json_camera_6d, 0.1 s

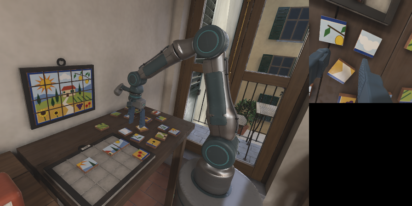R -127 103 876, -17 91 38, -84 -33 42, 61. Base. Camera 1332, 10 -93 -35
{"arm": {"position": [-0.127, 0.103, 0.876], "rotation": [-0.511, 0.251, -0.822, -0.843, -0.335, 0.421], "gripper": 0.061}, "base": [0.000, 0.000, 0.000]}

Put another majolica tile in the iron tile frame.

{"arm": {"position": [-0.110, 0.090, 0.924], "rotation": [-0.512, 0.259, -0.819, -0.843, -0.334, 0.421], "gripper": 0.061}, "base": [0.000, 0.000, 0.000]}
